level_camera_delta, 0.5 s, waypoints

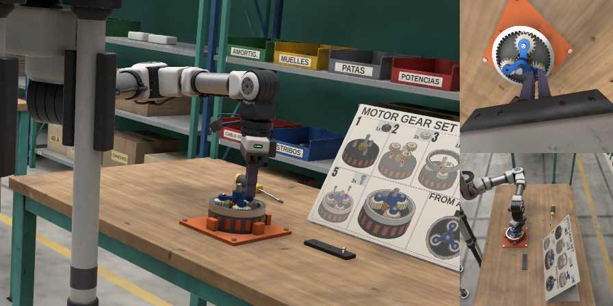R 76 383 1585, 0 100 0, -9 0 100, 8. Base. Camera 464, 2 19 98, 100 -9 0

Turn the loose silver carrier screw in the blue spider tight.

R500499499500574500515 B500500500
